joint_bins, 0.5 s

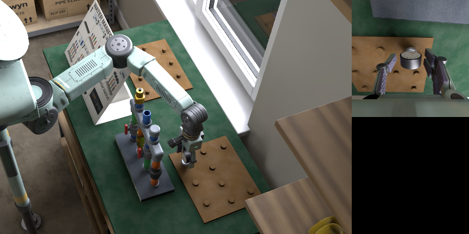R joints -25 100 95 98 81 84 106, 706 -210 810, 0 0 -100, -3 100 0, 68. Torso joints 611. Base. Camera 121 -1113 2431, 30 53 -79, 91 -40 8

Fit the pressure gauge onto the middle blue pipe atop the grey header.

128 128 128 128 128 128 128 47 128 128 128 128
